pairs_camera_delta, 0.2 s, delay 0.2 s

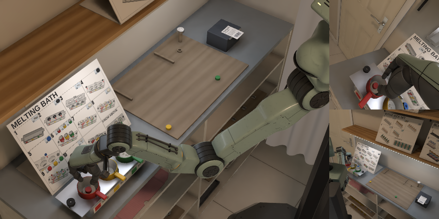R -256 229 1583, 0 69 72, -96 -21 20, 11, tips 19 35 149, 21 78 150, 8 53 89, -14 48 80. Base. Camera 1422, 0 -69 -72

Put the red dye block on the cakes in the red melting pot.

position x=+26 y=+5 z=-8 rotation rx=+0.5 ry=-0.7 rz=+0.7 grip=+13 thumb thumb_x=+0 thumb_y=-10 thumb_z=+0 index index_x=-1 index_y=+9 index_z=-1 middle middle_x=+0 middle_y=+0 middle_z=+0 ring ring_x=+0 ring_y=+0 ring_z=-1 | base forward=+0 left=+0 turn_left=+0.0
